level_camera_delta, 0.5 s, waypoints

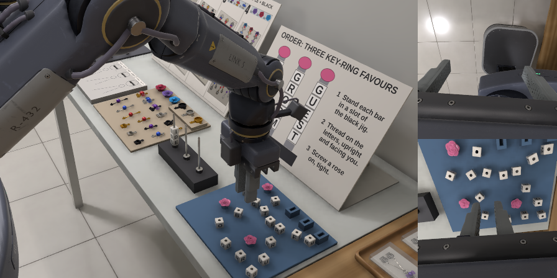R 67 536 635, 0 100 0, 47 0 -88, 20. L -341 385 802, 0 100 0, 42 0 -91, 110. Base. Camera 615, 0 56 83, 100 0 0

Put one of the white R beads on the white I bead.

R541533438500504499500 L500500500500500500500
